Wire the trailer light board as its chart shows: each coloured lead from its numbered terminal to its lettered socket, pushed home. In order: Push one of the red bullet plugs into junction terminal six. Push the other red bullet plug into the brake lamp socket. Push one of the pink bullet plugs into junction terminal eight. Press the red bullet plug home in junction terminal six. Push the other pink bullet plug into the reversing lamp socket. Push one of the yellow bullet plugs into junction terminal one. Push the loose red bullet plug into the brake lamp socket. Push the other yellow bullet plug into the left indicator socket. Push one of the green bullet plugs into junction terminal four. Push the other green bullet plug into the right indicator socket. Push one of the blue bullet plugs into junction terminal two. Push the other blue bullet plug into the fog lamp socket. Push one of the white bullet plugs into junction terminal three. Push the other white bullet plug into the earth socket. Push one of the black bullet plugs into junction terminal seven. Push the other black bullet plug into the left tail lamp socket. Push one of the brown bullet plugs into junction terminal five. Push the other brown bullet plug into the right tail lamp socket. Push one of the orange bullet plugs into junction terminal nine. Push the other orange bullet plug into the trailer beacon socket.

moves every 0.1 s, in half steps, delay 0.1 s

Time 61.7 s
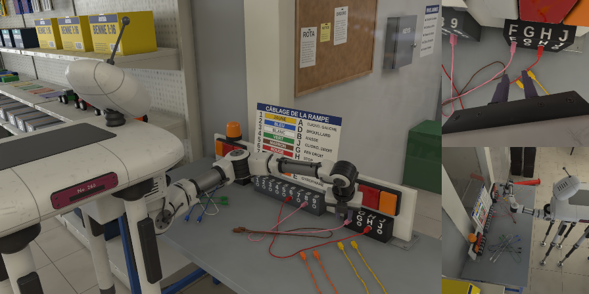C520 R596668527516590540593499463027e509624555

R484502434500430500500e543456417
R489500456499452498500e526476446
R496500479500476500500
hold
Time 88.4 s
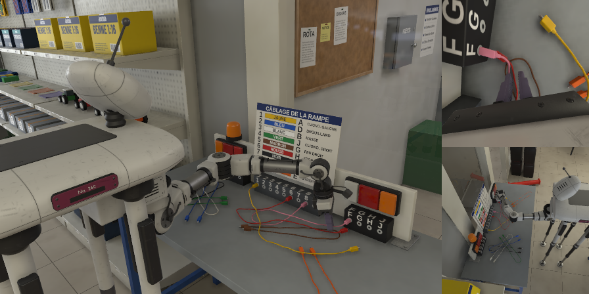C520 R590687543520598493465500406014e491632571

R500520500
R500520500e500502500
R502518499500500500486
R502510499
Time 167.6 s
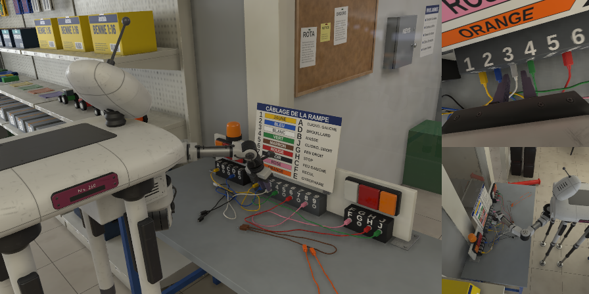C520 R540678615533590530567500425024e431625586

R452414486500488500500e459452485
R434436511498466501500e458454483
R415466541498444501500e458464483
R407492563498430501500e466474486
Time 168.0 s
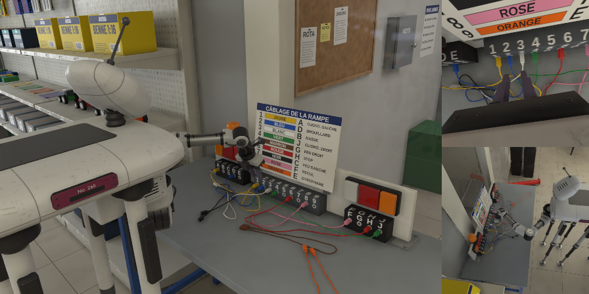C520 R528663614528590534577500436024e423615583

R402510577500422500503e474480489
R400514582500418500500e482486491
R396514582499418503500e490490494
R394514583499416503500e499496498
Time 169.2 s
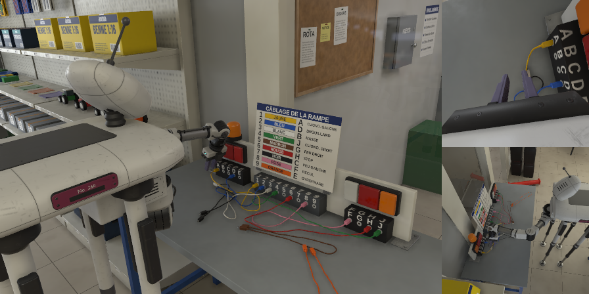C520 R478668653472591532575500566027e420612582

hold
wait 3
R501500502
hold
hold
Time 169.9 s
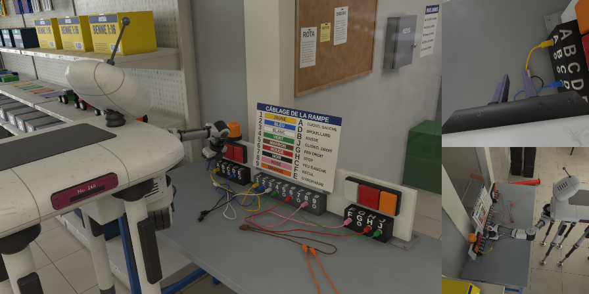C520 R478668653472591532576500565027e420612582

hold
R521512505493502495500
R540524509487504488497
R553532511484506486500
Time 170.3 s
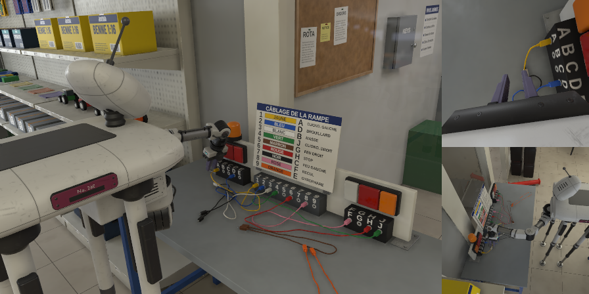C520 R480670654475592529576500565027e421613583

R556532512484506486500
R553530511484506486500
R546526510485506488500
R528516506
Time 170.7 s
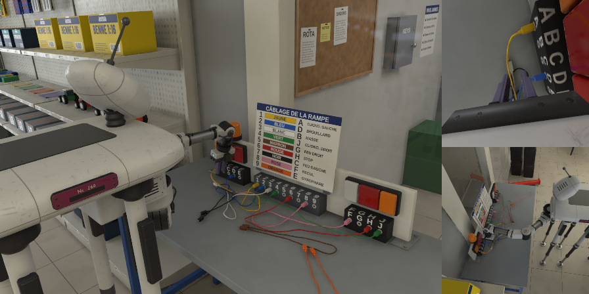C520 R492677657486597518579500561024e433622586

R513506503
hold
R498500501
hold
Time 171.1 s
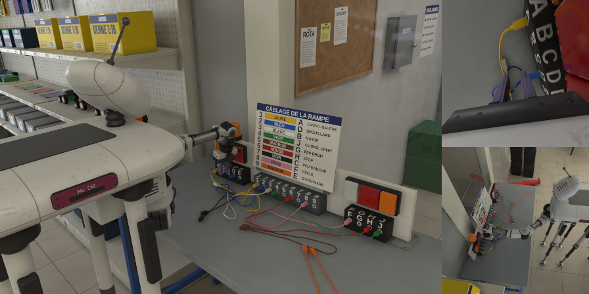C520 R494677657487598517580500560024e434623586

hold
hold
R486522516500498500503
R474542529501498502500e501518502
R477548525501498502500e501518502
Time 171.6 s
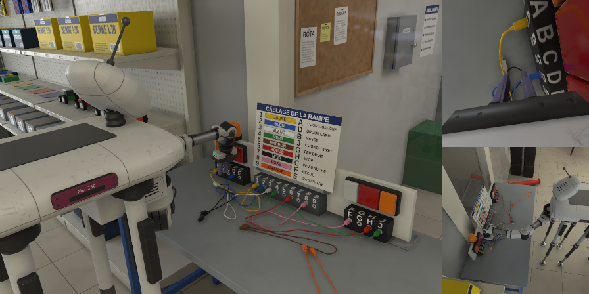C520 R493678658487598517579500561024e434624587

R492536511
R498526501
R497518499
R491510496
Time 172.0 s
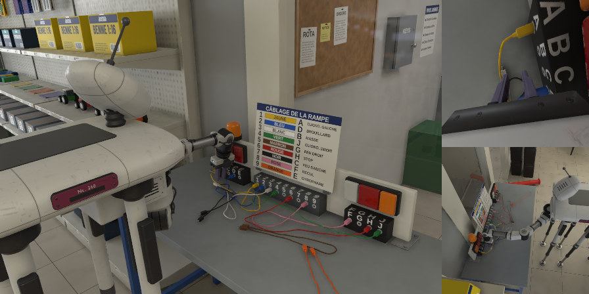C520 R490687661486598517579500561027e434628587

R487504491
R485500488
R484498486
R482500487
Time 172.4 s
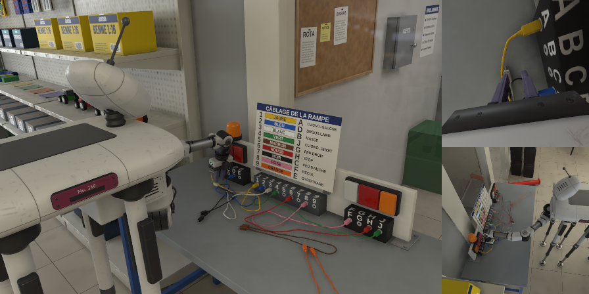C520 R488688660486597517579500561027e431628587

R483500488
R489508492
R497516495
R499522498
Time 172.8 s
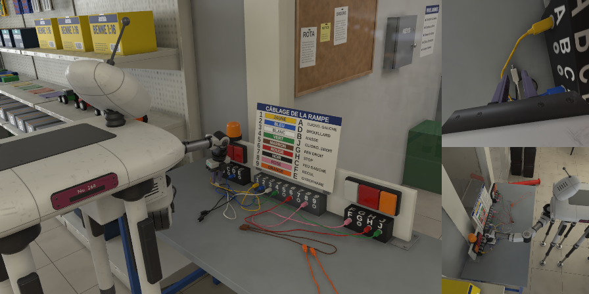C520 R485688658486597518579500561027e426627586

R500520500
R500512500
hold
hold
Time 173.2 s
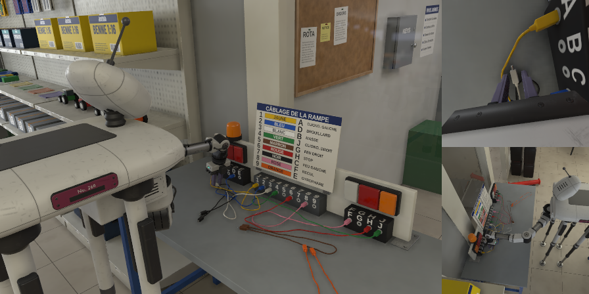C520 R485692658486597517579500561027e426630586

R499500498500500500473
hold
hold
hold
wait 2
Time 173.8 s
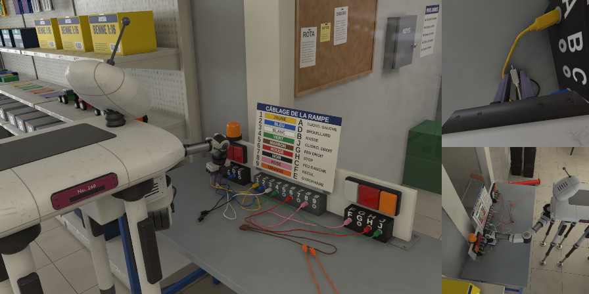C520 R484692657486597517579500561015e426629586

hold
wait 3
R501468502e501478497
R501434502e503460496
R501406502e504450494
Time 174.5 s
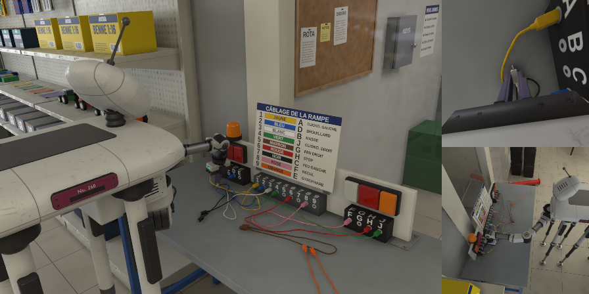C520 R485690657486597517579500561012e426628586

R500400500e505452493
R497398504500508500500e503454492
R496406505500522500500e497456490
R492438506500544500500e482472491
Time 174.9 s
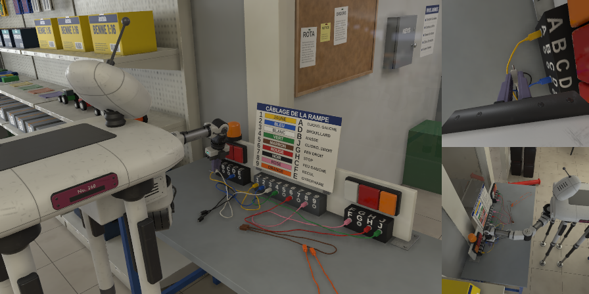C520 R485670658487597518580500560012e427618585

R490470507500564500500e470488493
R489494510500574500500
R489498510500576500500
R489500510500576500500
